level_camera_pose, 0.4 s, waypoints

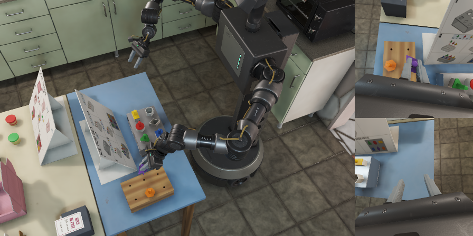R -227 1317 1308, -47 81 -35, -59 0 80, 52. L -133 1318 656, -56 82 -13, -22 0 97, 13. Camera 1501, 2 82 58, 100 -2 0
R443829577453581465441500580052 L467829414444582487478500597013

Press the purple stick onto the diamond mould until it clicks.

L469816436443582498497500600006
